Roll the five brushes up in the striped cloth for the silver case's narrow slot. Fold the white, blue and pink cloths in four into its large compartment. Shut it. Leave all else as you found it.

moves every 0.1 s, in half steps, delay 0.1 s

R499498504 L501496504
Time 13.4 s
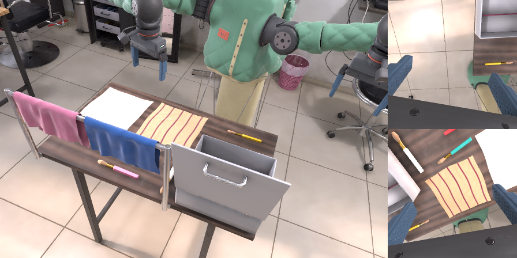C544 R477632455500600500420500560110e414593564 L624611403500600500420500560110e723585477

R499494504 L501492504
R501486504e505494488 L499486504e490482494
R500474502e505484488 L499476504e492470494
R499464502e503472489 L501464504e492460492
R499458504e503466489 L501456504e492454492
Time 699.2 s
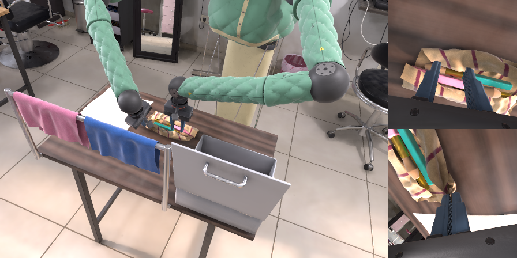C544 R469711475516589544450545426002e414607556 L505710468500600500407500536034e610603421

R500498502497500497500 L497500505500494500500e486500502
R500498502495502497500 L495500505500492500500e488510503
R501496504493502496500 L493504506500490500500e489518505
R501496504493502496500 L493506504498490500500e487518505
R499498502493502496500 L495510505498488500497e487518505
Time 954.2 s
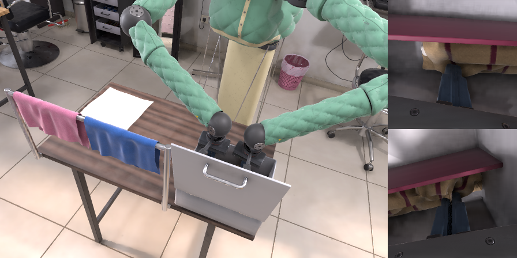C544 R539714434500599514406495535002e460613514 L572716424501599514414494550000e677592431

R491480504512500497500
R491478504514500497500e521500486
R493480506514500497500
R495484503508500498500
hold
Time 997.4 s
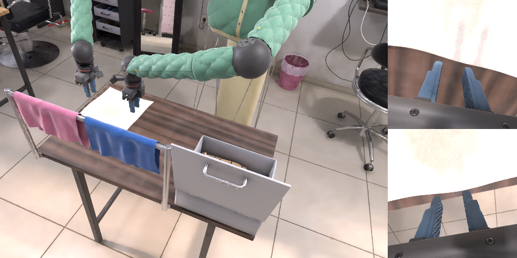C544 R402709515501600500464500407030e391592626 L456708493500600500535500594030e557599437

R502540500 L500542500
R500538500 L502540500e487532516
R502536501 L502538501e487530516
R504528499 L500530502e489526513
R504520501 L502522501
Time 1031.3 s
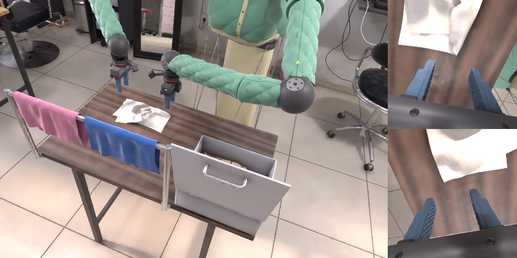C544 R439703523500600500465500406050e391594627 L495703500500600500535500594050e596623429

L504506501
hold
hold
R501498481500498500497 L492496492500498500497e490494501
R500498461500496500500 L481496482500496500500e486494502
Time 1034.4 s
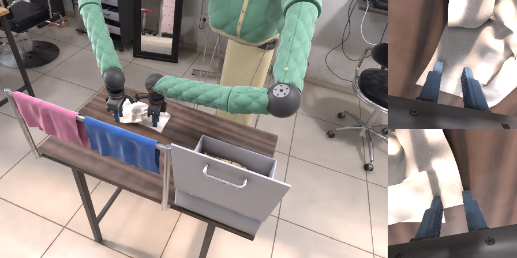C544 R438721490500600500484500401029e397605594 L480721487500600500517500599028e590632434

R502500501500500500497
L502500500500500500497
R502500501500500500497 L502500500500500500497
Re504502484 L502500501500500500497
R502500500499500502497 L502500501500500500497
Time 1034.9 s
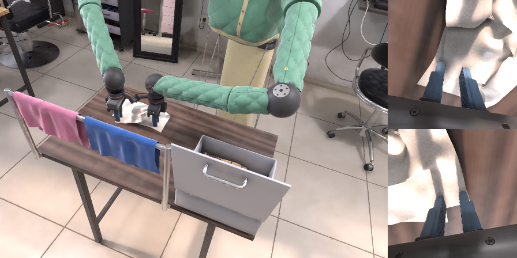C544 R438721491501600500485500401020e397605594 L480721487500600499517501599022e590632434

L502500501500500500497
R502500501500500500497 L502500500500500500497
L502500500500500500497
R502500500500500500497
L502500501500500500497
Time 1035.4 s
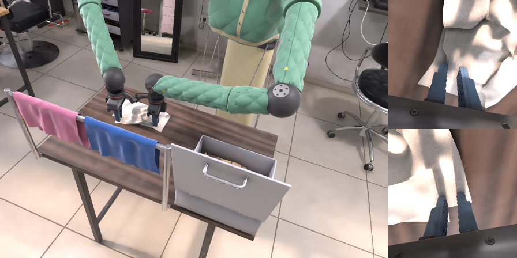C544 R438721491500600500485500401015e397604594 L480721487500600499517501599016e590632434

R504500499498500500497
L502500501500500500497
R502500501500500500497
L502500500500500500497
hold
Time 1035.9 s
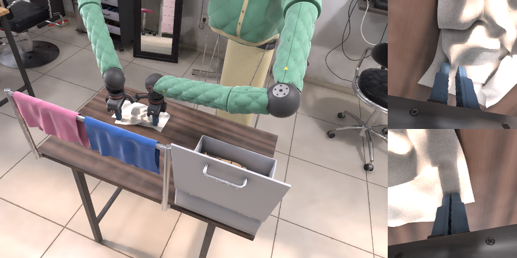C544 R438721491500600500485500401001e397604594 L480721487500600499517501599011e589632434

L504500499500500500497
Le494500501
hold
L502500501
hold
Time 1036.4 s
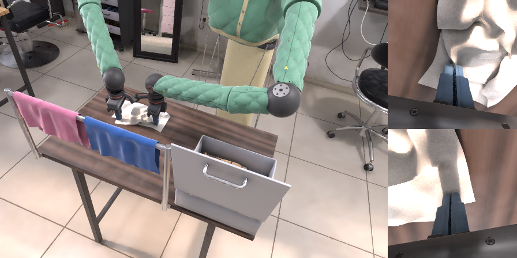C544 R438721491501600500485500401001e397605594 L480721487500600499517501599002e589631434

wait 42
R502490501498498500500
R502480501498496500500
R502480500
hold
hold
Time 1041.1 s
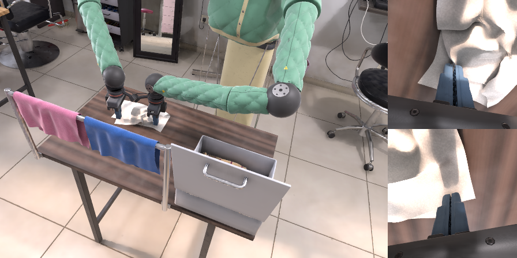C544 R438719491500600499486499401001e397603595 L480721487500600499517501599002e589631434

hold
hold
R500498494502498500524
R500496485504496499500
R499496482506496499500
R500498485506496499500
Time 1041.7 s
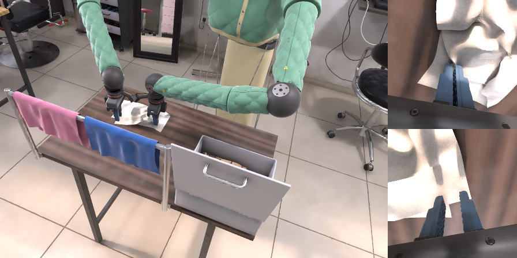C544 R438719489501600501488501401022e397603593 L480721487500600499517501599002e589631434

R500504492
R501508498
R502510501
R502510501
R502506500
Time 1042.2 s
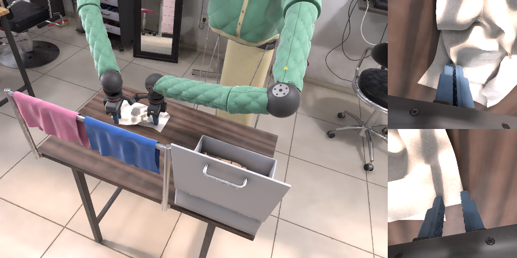C544 R437721487502600503489503401024e398605590 L480721487500600499517501599002e589631434

hold
R504502501
hold
R502502501502500500497
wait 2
R502502501500500500497
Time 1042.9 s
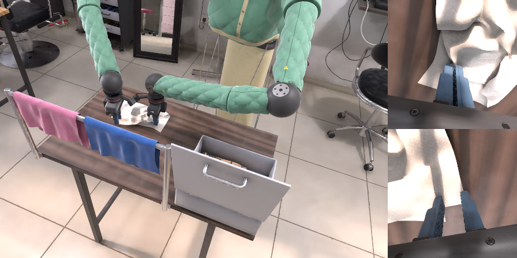C544 R437721487502600504489504401024e399605589 L480721487500600499517501599002e589631434

hold
R502502501500500500497
hold
R502502501500500500497
hold
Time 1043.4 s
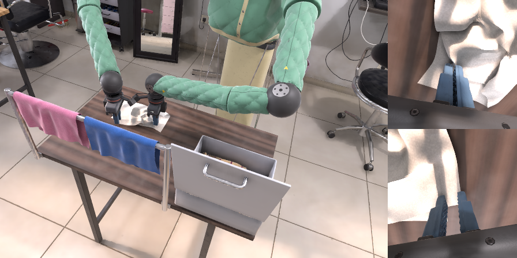C544 R437721487502600504490504401016e399605589 L480721487500600499517501599002e589631434

R503502503500500500497
hold
R502502501500500500497
hold
R502502501500500500497
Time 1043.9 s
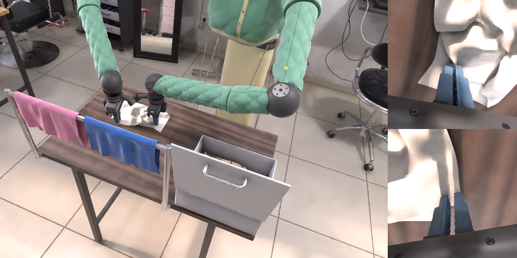C544 R437721487502600503490503401007e399605590 L480721487500600499517501599002e589631434

hold
hold
hold
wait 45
R503484503
R503468503e499484490
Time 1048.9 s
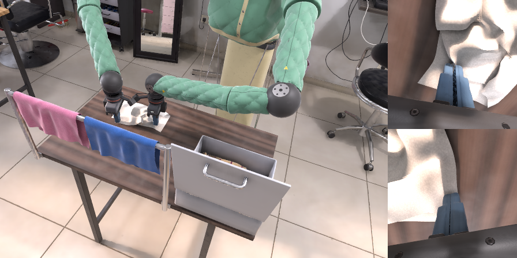C544 R437721487502600503490503401000e399605590 L480721487500600499517501599002e589631434

R502472501e501488487
Re503500489
hold
hold
hold
hold
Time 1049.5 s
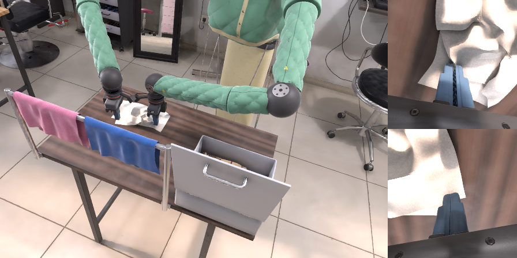C544 R437718487502600503490503401000e398602590 L480721487500600499517501599002e589631434

R504496507500500502540
R506496515
R507496519500502500500
R507498519498502500500
R505500511498502500500
R503504505
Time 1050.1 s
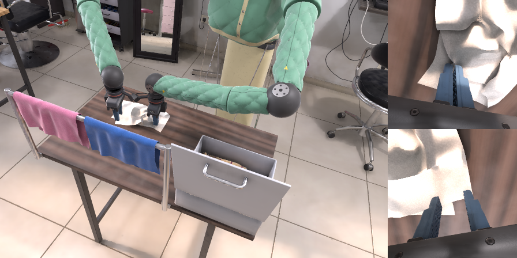C544 R438717490501600503489503401040e397602593 L480721487500600499517501599002e589631434

R502510500
R502516500
R502516500
R502510501
R502504501
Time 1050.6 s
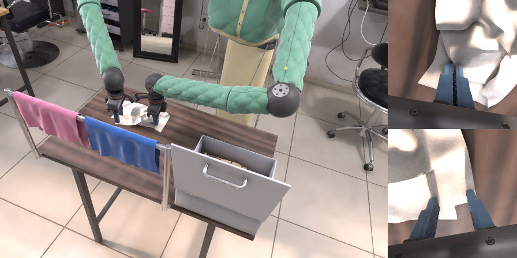C544 R438721491502600503488503401040e398604593 L480721487500600499517501599002e589631434

R502502501
hold
hold
R502502501500500500497
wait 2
R502502501502500500497
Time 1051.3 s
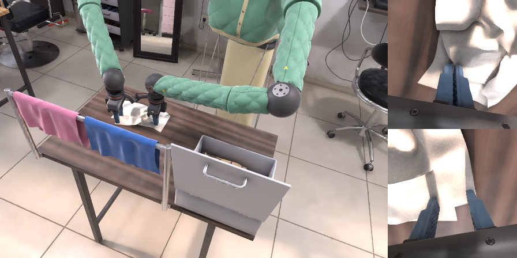C544 R438721491501600502488502401040e398605593 L480721487500600499517501599002e589631434

R502502501502500500497
R502502501500500500497
R503502503500500502497
R503502503500500502497
R502502501500500500497
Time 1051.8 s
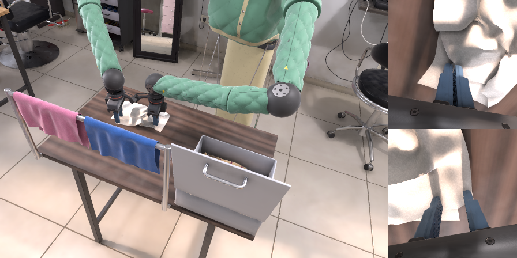C544 R438721491501600502488502401031e398605593 L480721487500600499517501599002e589631434

hold
R502502501502500500497
hold
R502502501500500500497
hold
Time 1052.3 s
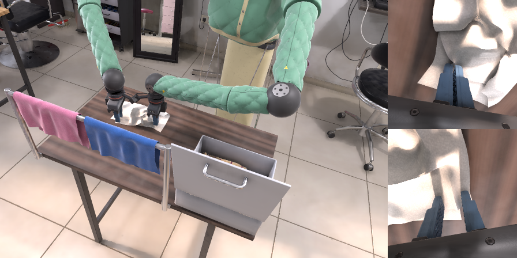C544 R438721491501600503488503401026e398605592 L480721487500600499517501599002e589631434

R503502503500500500497
hold
R502502501500500500497
hold
R502502501500500500497
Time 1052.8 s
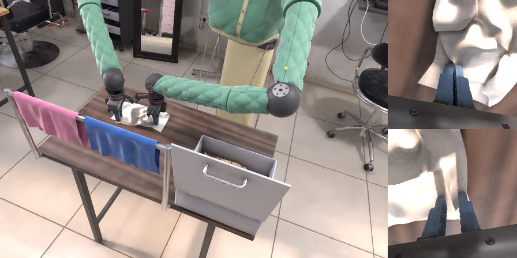C544 R438721491501600502488503401018e398605593 L480721487500600499517501599002e589631434

hold
R502502501500500500497
hold
R503502503500500500497
hold
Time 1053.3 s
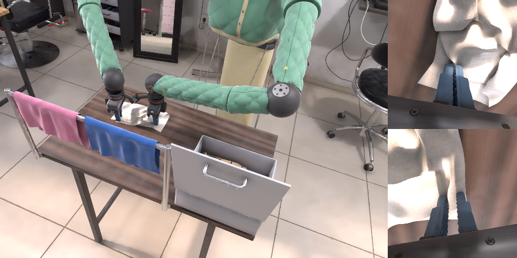C544 R438721491501600502488502401013e398605593 L480721487500600499517501599002e589631434

R505502503500500500497
hold
R503502503500500500497
hold
hold
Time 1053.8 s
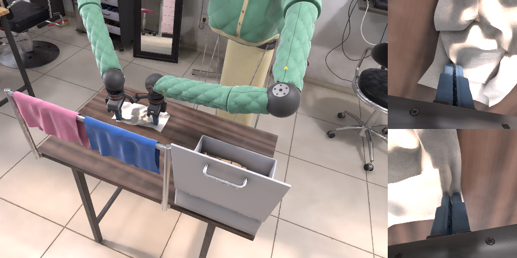C544 R438721491501600502488502401003e398605593 L480721487500600499517501599002e589631434

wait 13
R501488506500504500500 L504488501502502500500
R500474508498508500500 L505476503502504500500
R499458511496510501500 L507462502500506502500
R498450517497512503500e492482518 L509454504499508502500
R497450521499514502500e492478518 L513452501500510500500
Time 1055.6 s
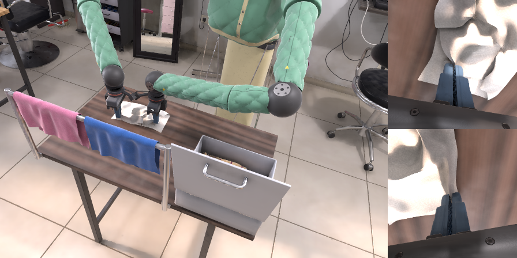C544 R437717492501600501484501401002e396603596 L481717487500600500520500598002e590630433

R496454526500512500500e493480520 L514452498500512500500
R491456529500512500500 L516454496500512500500
R493462531500512500500 L518460497500510500500
R492470527500510500500 L516468496500508500500
R495478520500506500500 L514478498500506500500e500484494
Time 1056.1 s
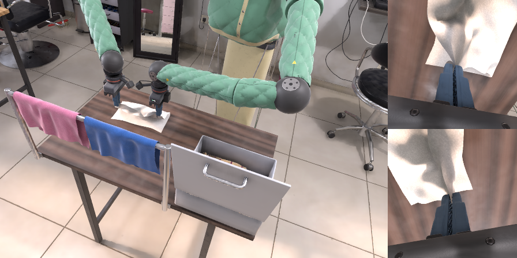C544 R435706499500600499472499404003e393596606 L484706487499600500529501596002e593623429

R499488511 L508488500
hold
hold
hold
hold
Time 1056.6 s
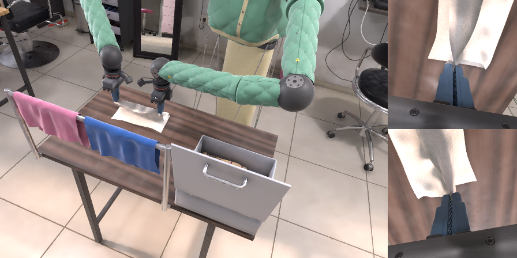C544 R434703501500600499470499405003e393595609 L485703486500600500532501595002e594620428

hold
hold
R503486505500502500500 L504486501
R504474507 L504474499500502500500
R504462509500502500500 L502462500
R507458511e498480500 L502458501
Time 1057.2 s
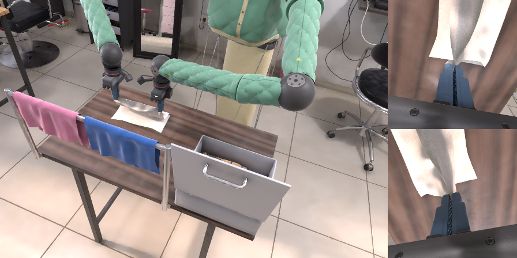C544 R435701502500600499469499405003e393594610 L485700486499600500532501595002e594619428

R505448511500502500500e498480507 L502448501
R501442510500504500500e498482509 L502442501500502500500
R501438510e497476511 L502434501
R499434511500504500500 L504434501501502498500
R496434509 L502432500502504500500
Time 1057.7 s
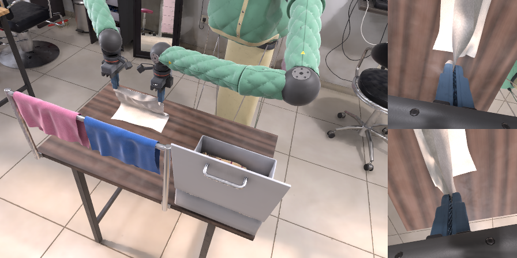C544 R435686505500600499467499406003e391587615 L486685486500600499533501594002e595612426

R495434505502504500500 L502434500500504500500
R490436502 L500436498e491468496
R485434500 L493434498e487466497
R476432496 L484430496e479466499
R469430493 L475430492e473466501
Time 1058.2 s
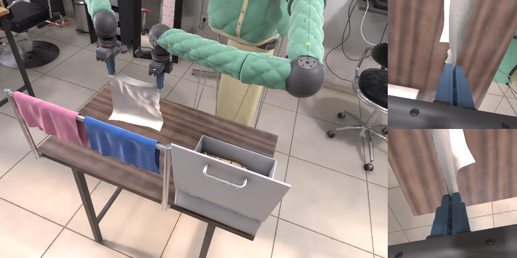C544 R431669506501600500465500407003e391580621 L484668486500600500535500594002e594603424

R462430489 L464430489
R456436489 L458434488
R451444488 L451444488
R448454489 L449452486
R448470491 L450470490
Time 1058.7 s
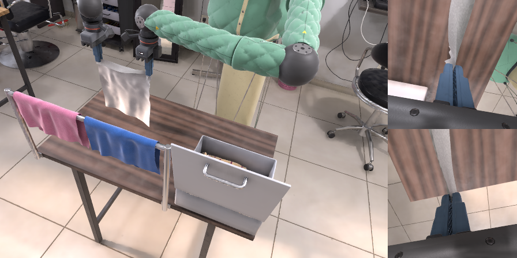C544 R422654503501600500465500406003e391574624 L474653483500600500535500594002e586594425

R450482492e500494492 L450482492
R449492494e500496492 L449492494
R446496497 L447496495
R442496498 L444498498
R442496498 L442498498
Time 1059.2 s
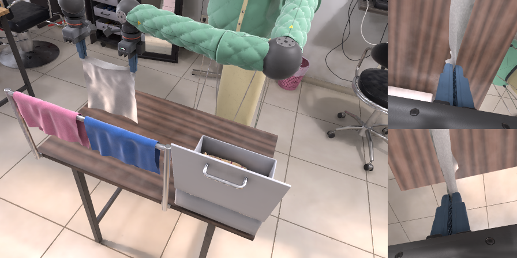C544 R406651501501600500465500406003e391572625 L458649481500600500535500594002e575592428

R445496502 L444498500e441502527
R447496503 L447498501e445500526
R451496502 L453498502
R457498503 L457500501
R463494501 L463498501
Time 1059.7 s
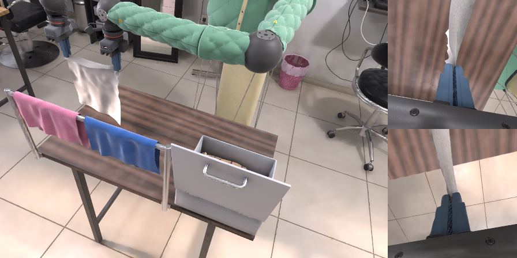C544 R392651501501600500465500406003e391573626 L444649481500600500535500594002e562591434

R469496502 L469498502
R476496502 L476498502
R482496503 L484498500
L492498502
R500496502
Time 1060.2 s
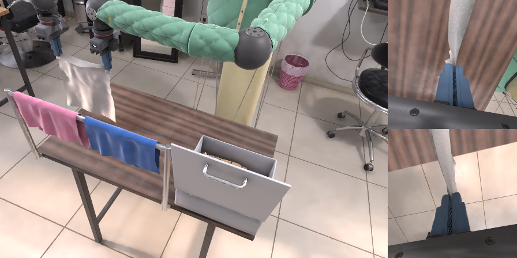C544 R383651501501600500465500406003e391574627 L436649481500600500535500594002e555591437

hold
hold
hold
hold
hold
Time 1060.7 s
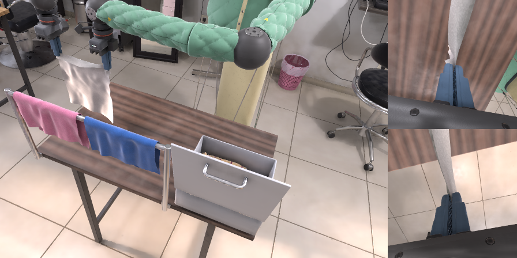C544 R383651501501600500465500407003e391574627 L435649481500600500535500594002e555591438

hold
hold
hold
hold
hold
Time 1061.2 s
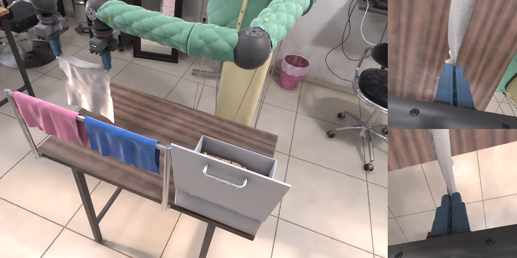C544 R383651501501600500465500407003e391574627 L435649481500600500535500594002e555591438

hold
hold
hold
hold
hold
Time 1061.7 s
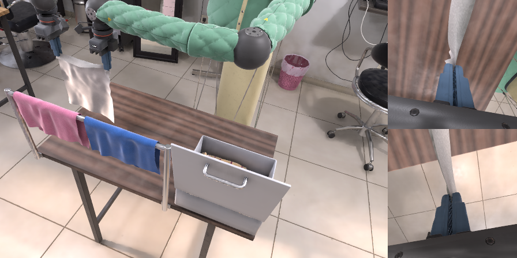C544 R383651501501600500465500407003e391574627 L435649481500600500535500594002e555591438

hold
hold
hold
hold
hold
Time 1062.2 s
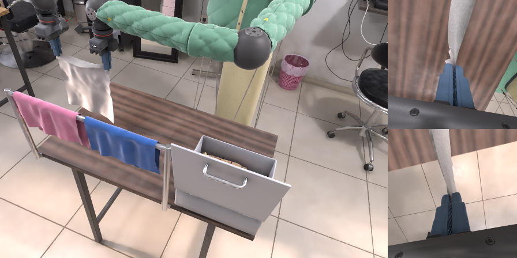C544 R383651501501600500465500407003e391574627 L435649481500600500535500594002e555591438

hold
R502498501e500498485 L504498501
R506504509499500502500 L506506509498500500500
R508512516497500503500 L510514516496500501500
R511522526495500503500 L513522526494500501500
R515528533493500504500 L515528533494500501500
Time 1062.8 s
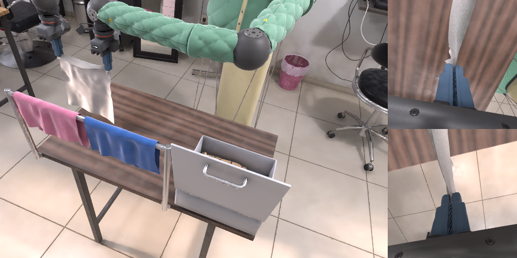C544 R384652503500600499464499407003e391573629 L436651483500600498535502594002e555592438

R519532543492500502500 L519532543495500503500e488516509
R521532548492500502500 L522532546493500504500
R524532552495500503500 L526530551492500502500
R524530554495500503500 L526532555494500501500
R524532554 L524534554496500501500
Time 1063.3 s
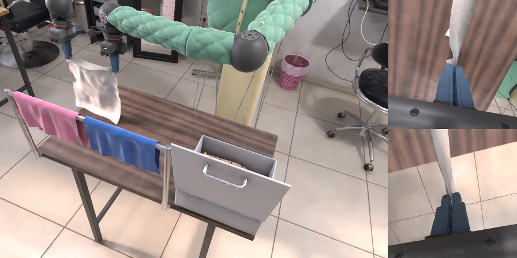C544 R388661514497600492465492407003e391578642 L440660494497600492535508593002e554595439

R522534552496500501500e505512536 L524536552498500500500
R521538550 L523536550
R523540550 L523540550
R521540548 L521542548
R520542546 L521544548e482530519
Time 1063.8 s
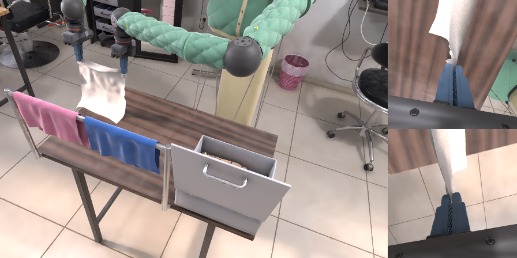C544 R393672528497599490465489407003e394581655 L445670508496599490535510593002e551602441

R520544546504500499500 L522544546504500499500e486532518
R522546546510500498500 L522544546508500498500
R519544541510500498500 L521544542509500496500
R518538537510500498500 L518540537507500496500
R514532531508500498500 L514534530508500498500
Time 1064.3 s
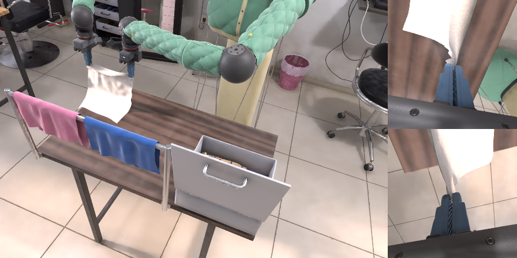C544 R398684539498600494465494407003e395584661 L450682520498600495535506594002e549611445

R513528526506500499500 L513528526506500499500
R509520520503500497500 L511520518504500499500
R508514515504500499500 L507512513504500499500
L506506507
hold
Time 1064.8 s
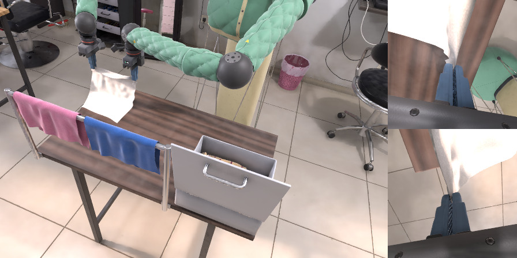C544 R400692546500600499465499406003e396586662 L452690526500600500535501594002e549617447

hold
hold
R502496501
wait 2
R521494493 L521498493
R538492486 L538498486
